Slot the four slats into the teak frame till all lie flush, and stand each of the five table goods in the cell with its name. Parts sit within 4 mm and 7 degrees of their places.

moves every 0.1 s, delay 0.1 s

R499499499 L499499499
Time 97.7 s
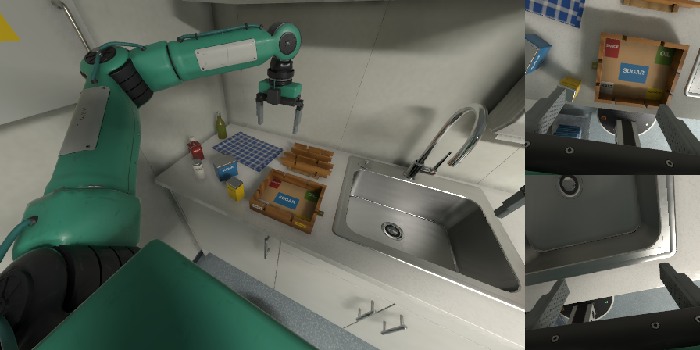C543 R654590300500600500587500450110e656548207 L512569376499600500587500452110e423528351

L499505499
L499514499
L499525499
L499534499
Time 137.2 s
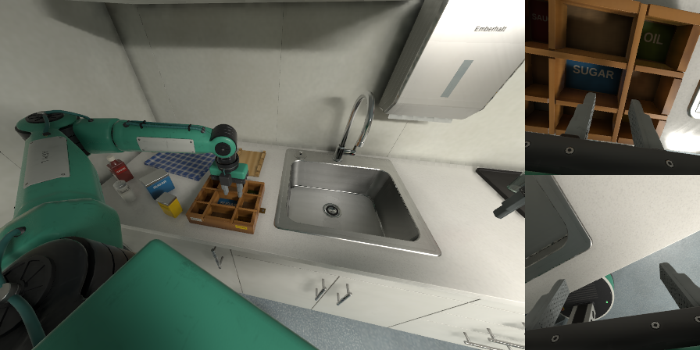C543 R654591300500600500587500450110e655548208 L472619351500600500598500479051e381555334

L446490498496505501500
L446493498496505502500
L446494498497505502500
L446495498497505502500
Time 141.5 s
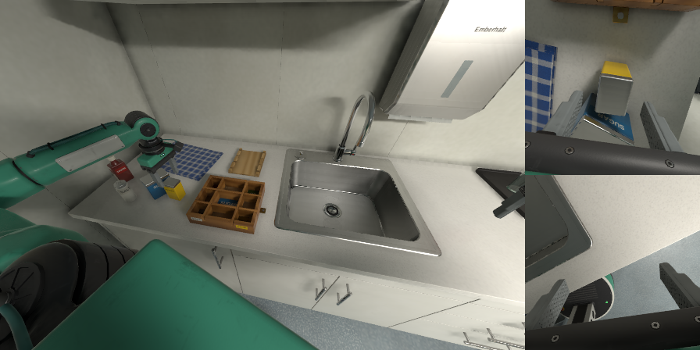C543 R654591300500600500587500450110e656548208 L412619367500600500470500405070e354570294

L500525499
L500520499
L500513499500500500460
L500506499501500500460
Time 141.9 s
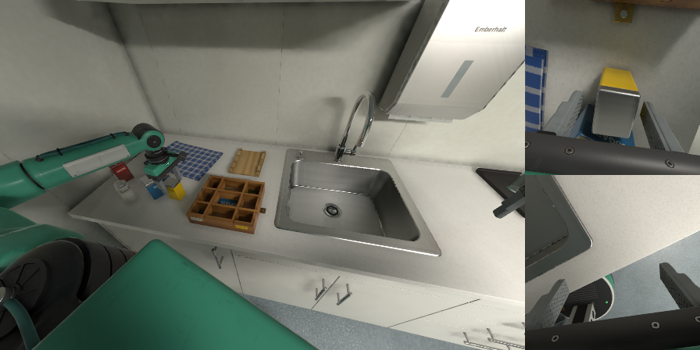C543 R654591300500600500587500450110e656548208 L412629368500600500471500404070e354569294

L500502499501500500460
L500500498500500500460
L500500499500500500490
L500500499500500500490
L500500499500500500490
hold
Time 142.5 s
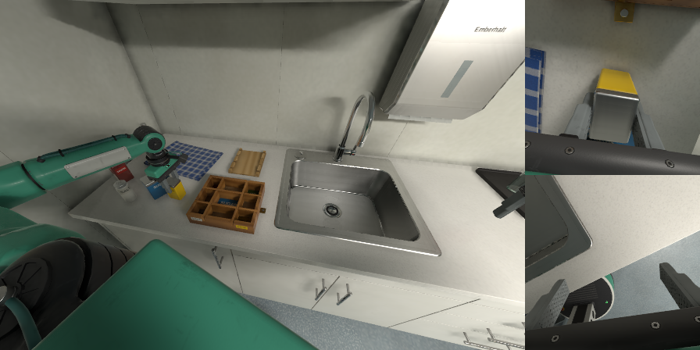C543 R654591300500600500587500450110e656548208 L412630368500600500471500404042e354569295

hold
L500490499
L501479498
L509467495e501502503
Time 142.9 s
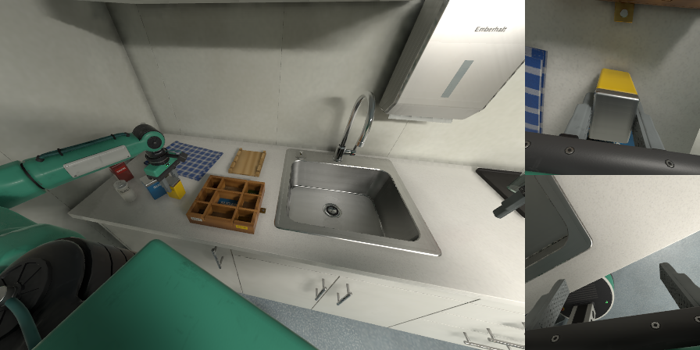C543 R654591300500600500587500450110e656548208 L412627367500600500471500404042e354569294

L519462490500499500500e504501510
L533467484500498500500e506496516
L544478479e508493521
L549487477500498500500
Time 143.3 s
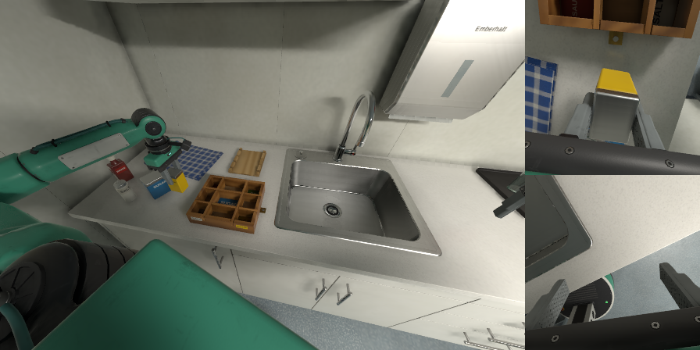C543 R654590300500600500587500450110e656548208 L422614363500600500473500404042e355569297

L550492476500498500500
L550495475499498499500
L551496475499498499500
L551496475500498500500
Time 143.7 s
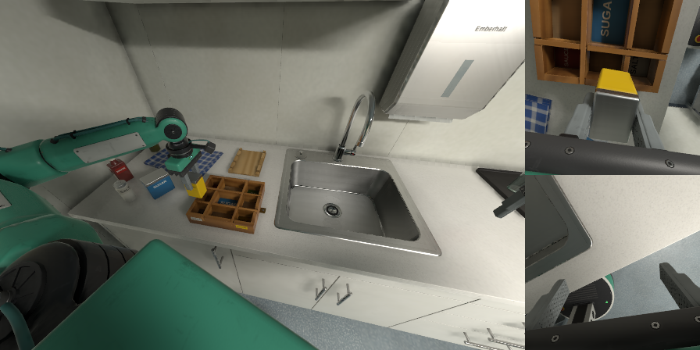C543 R654590300500600500587500450110e656548208 L443611353500600500475500403042e360564308

L551496476500498500500
L550496476499498499500e534480541
L550496476499498499500e537478541
L550497476500498499500e543478541
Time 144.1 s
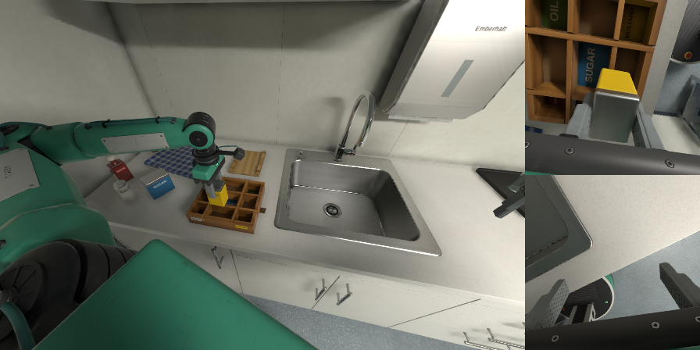C543 R654590300500600500587500450110e656548208 L465610343499600500478500402042e372557325

L547501476
L535507482500499500500
L522512489
L510509495499499499500
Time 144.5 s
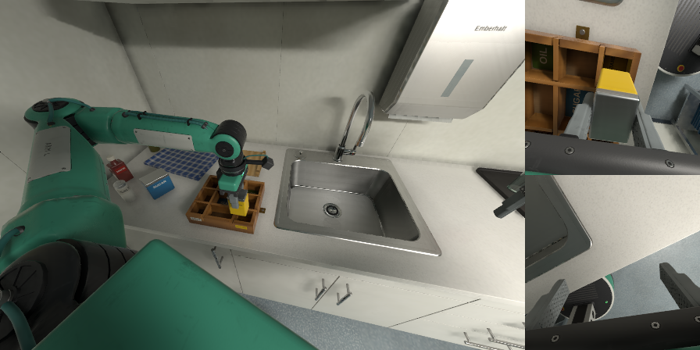C543 R654590300500600500587500450110e655548208 L482611335499600500480500402042e389549340

hold
hold
hold
hold
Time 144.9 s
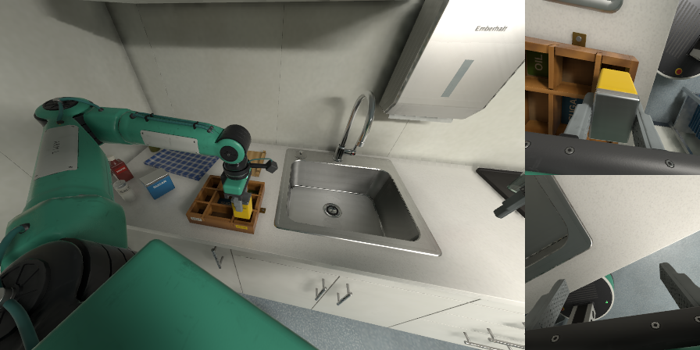C543 R654590300500600500587500450110e656548208 L484613334500600499481499402042e392550342

hold
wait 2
L499499500
hold
hold
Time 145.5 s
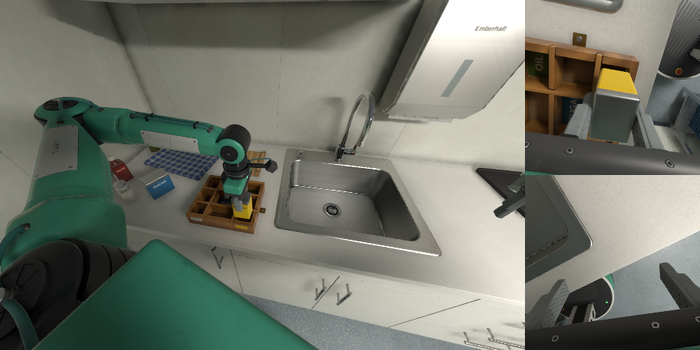C543 R654590300500600500587500450110e656548208 L484613335500600499481499402042e392550342

hold
L499504499501500500500
L499508498
L499511498
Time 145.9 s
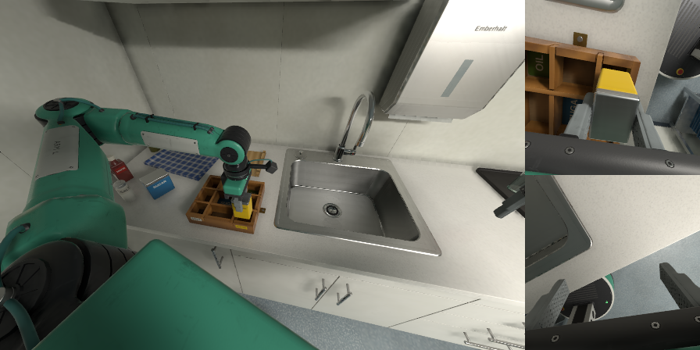C543 R654590300500600500587500450110e656548208 L484615335499600500481500402042e392550342

L500513499
L500515500
L500515499
L499515499
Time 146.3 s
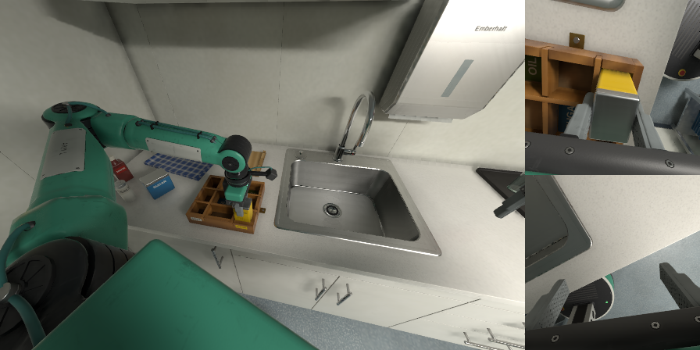C543 R654590300500600500587500450110e656548208 L484621335499600500481500402042e392552343

L499514499
L499513499e503502502
L499511499
L500506499
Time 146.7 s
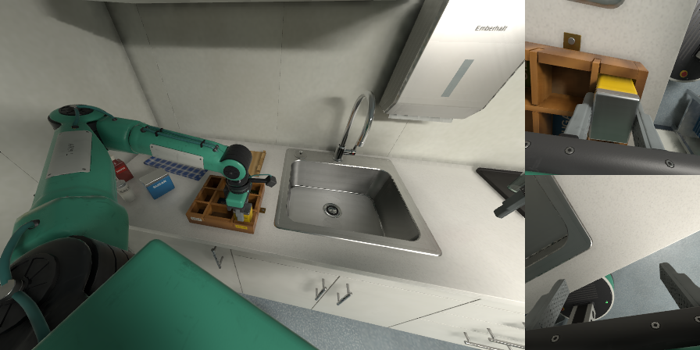C543 R654590300500600500587500450110e656548208 L484627335499600500481500402042e393554344

hold
hold
hold
L500502499501500499518
hold
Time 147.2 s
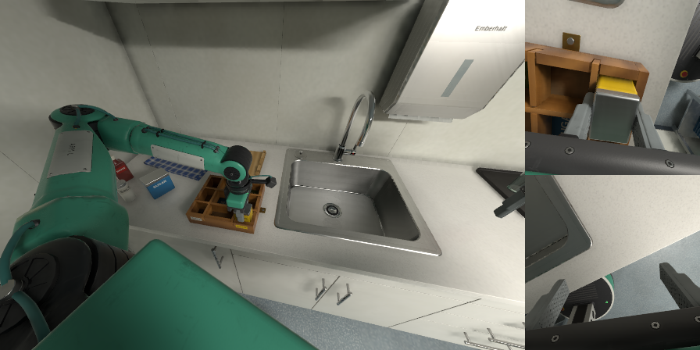C543 R654590300500600500587500450110e656548208 L484627335499600500481500402042e393554344

L499500499500500500500
hold
hold
hold
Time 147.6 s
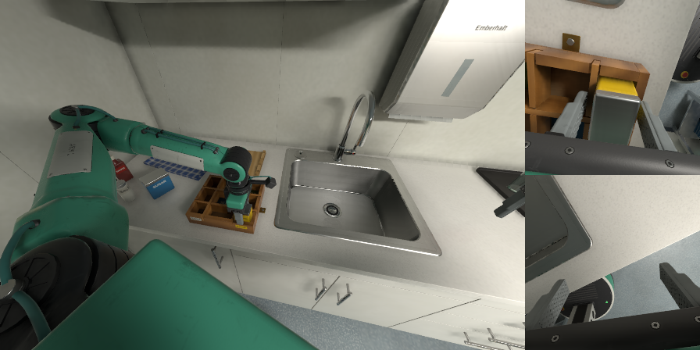C543 R654590300500600500587500450110e656548208 L484628335500600500481500402060e393555344

hold
hold
L499488499
L498475500500499500500
L490466504500496500500
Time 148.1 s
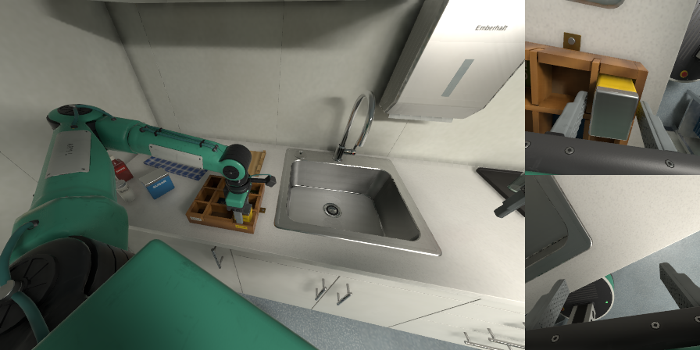C543 R654590300500600500587500450110e656548208 L483625335500600500481500402060e393554343

L479467508500493500526
L465478514500489500500
L455490519500486500500
L450497522500484500500
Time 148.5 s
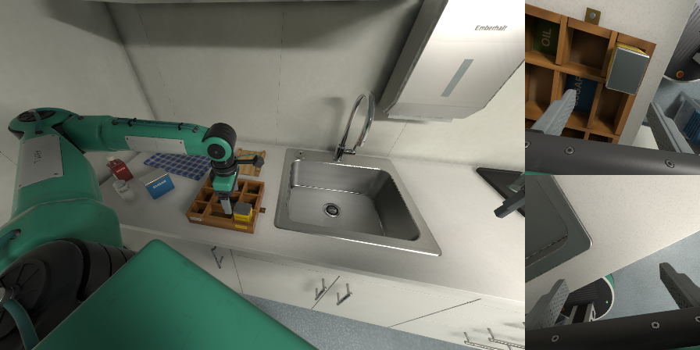C543 R654590300500600500587500450110e656548208 L473613339500600500494500400086e382553336

L451498522500484501500
L451498522501484501500
L452498522501484501500
L451498521500484500500
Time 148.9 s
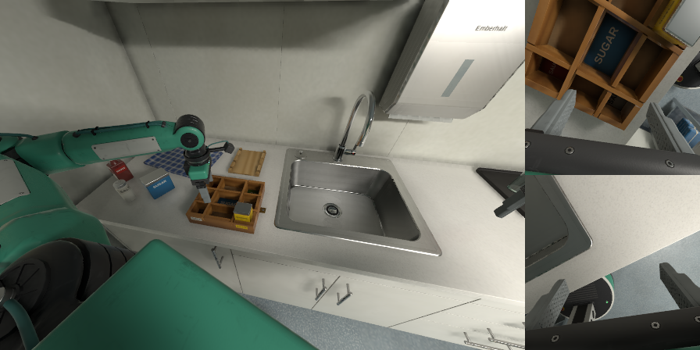C543 R654590300500600500587500450110e656548208 L452613349500600500517500402086e366560318

L451497521500484500500
L451498521500484501500
L452498521500484501500e489511476
L451498521501484501500e492513479
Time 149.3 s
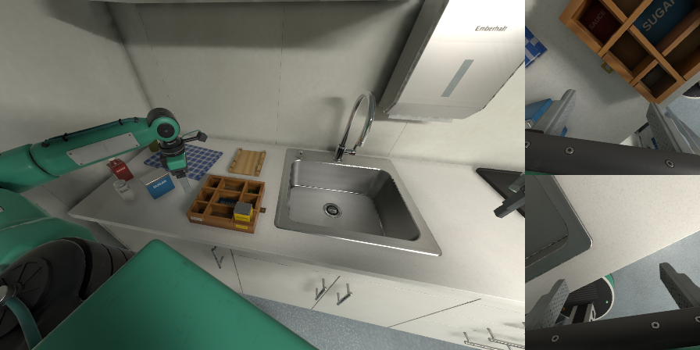C543 R654590300500600500587500450110e656548208 L431612358500600500540499408086e358565304

L451497522501484500500
L451497521500484500500
L452498521500484501500
L453500521501484501500
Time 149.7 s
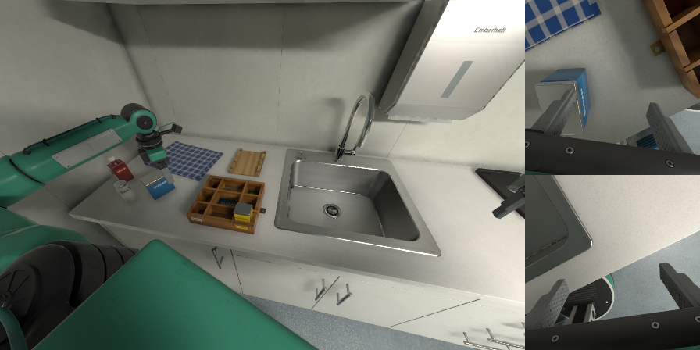C543 R654591300500600500587500450110e656548208 L410612368501600499561499421086e355570295

L456503519501485501500e499504496
L467509514500489501500
L480512508500494500500
L492508503501497500500
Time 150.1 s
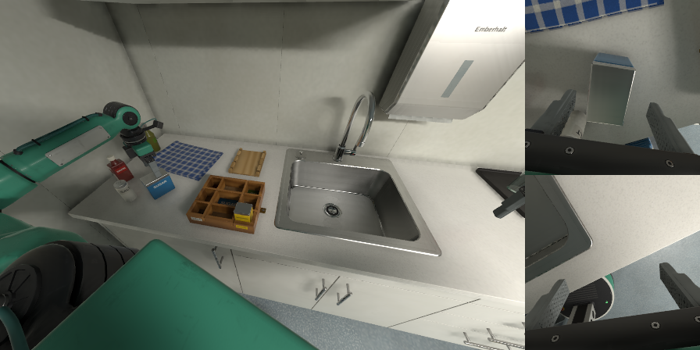C543 R654590300500600500587500450110e656548208 L394615375500600499575499434086e354571292

L498502500
hold
hold
hold
hold
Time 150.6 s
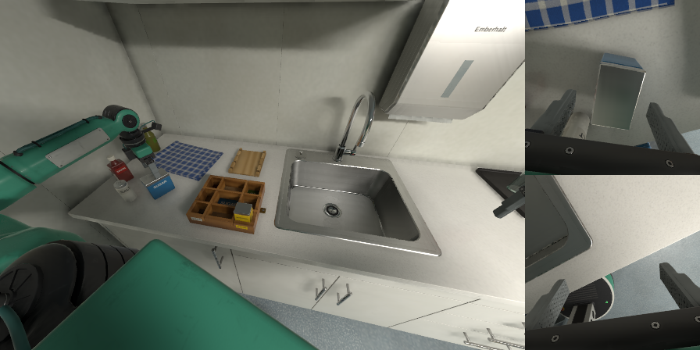C543 R654590300500600500587500450110e656548208 L393617376500600500576500435086e354571291

L501498499
hold
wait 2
L500508496500501500500
L500517494
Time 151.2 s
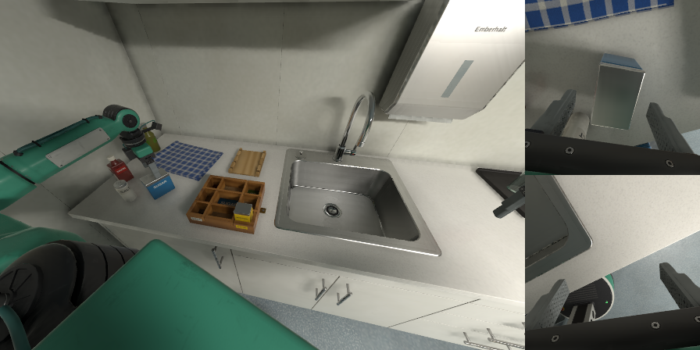C543 R654590300500600500587500450110e656548208 L393617376500600500576500435086e354571292

L499523495
L499525497
L500521498
L500514498500500500460
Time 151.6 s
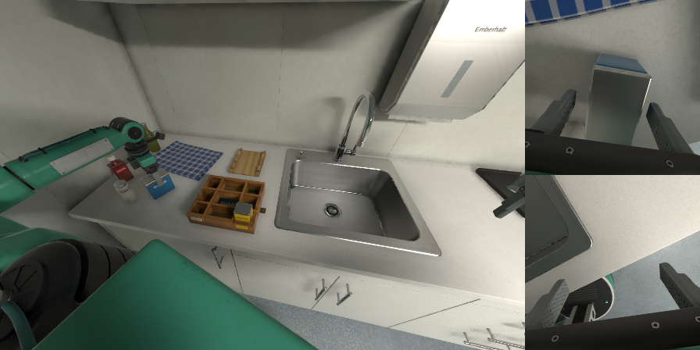C543 R654590300500600500587500450110e656548208 L393627374500600500575500434086e353571290

L500506499500500500460
L500502499500500500460
L500500499500500501490
L500500499500500500490
L500500499500500500490
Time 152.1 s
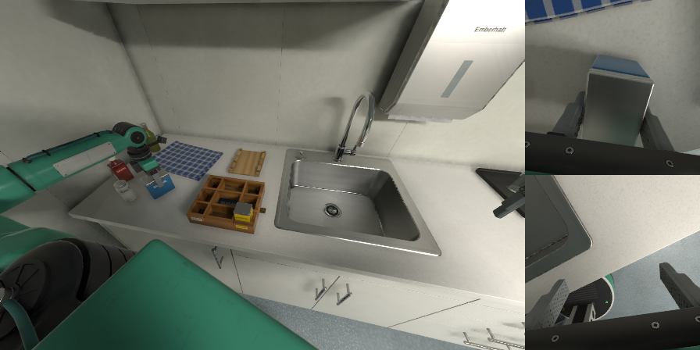C543 R654590300500600500587500450110e656548208 L393630375500600500575500434058e353570290

hold
hold
hold
L500491498e501503502
L503481498500501500500e501504502
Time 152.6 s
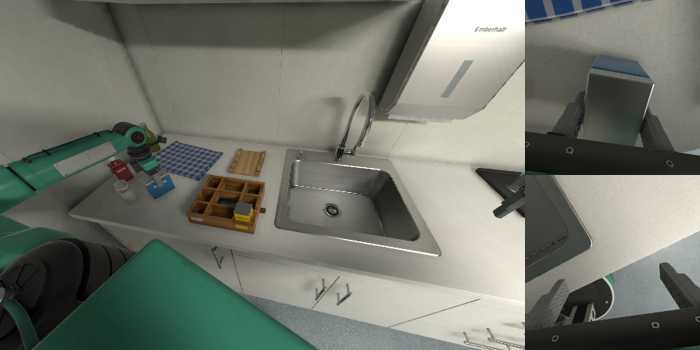C543 R654590300500600500587500450110e656548208 L393630374500600499575500434058e353570290

L513472496501505500500
L525468492501510500500
L538473488500515500500
L547481486500519500500
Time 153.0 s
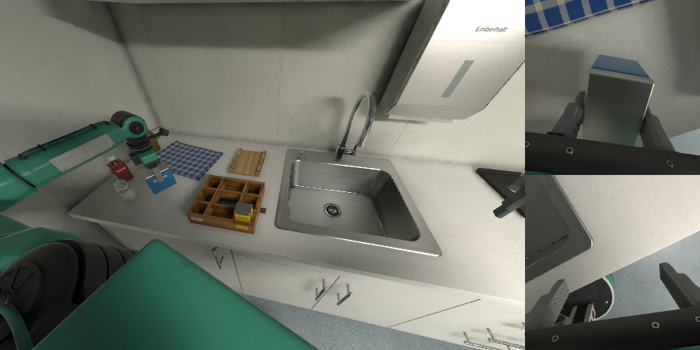C543 R654590300500600500587500450110e656548208 L400619372500600500568500427058e354571291

L550488486500520501500
L551491485500520500500
L551491485500521500500
L551491485500521500500
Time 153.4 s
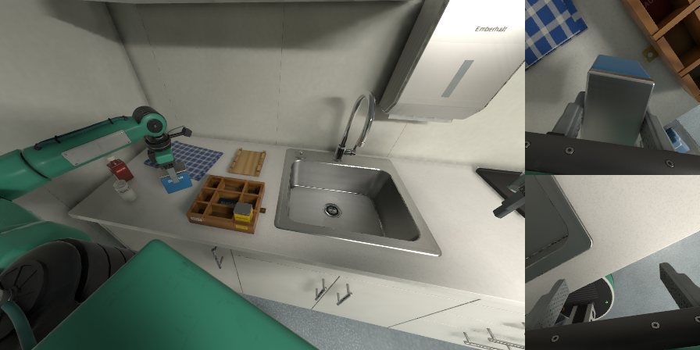C543 R654590300500600500587500450110e656548208 L421614367499600500544501410058e356567299

L551491485500520500500
L551491485500520499500
L550491485500521499500
L550492485500521500500
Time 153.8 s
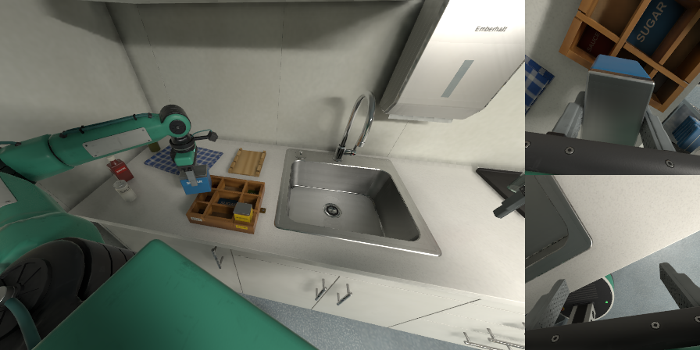C543 R654590300500600500587500450110e656548208 L443611361499600501515501401058e362562311

Re500501502 L549494485500520500500e528482537
L546497486500518500500
L535503490500514499500
L521509492500509499500
